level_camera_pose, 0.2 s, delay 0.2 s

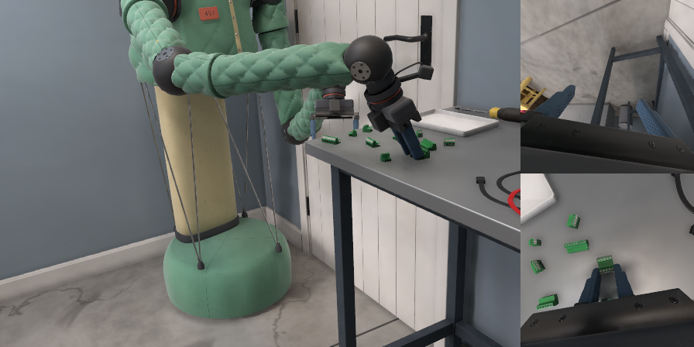R 273 336 1001, 43 90 11, 24 0 -97, 25. L 179 452 1488, -9 86 -50, 100 6 -7, 110. Camera 1204, -3 34 94, 100 9 0
R568584500543590511524500403025 L545613622491586450600506493110

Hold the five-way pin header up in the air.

R568575504541591510529497404001 L549603612489584446599503484056
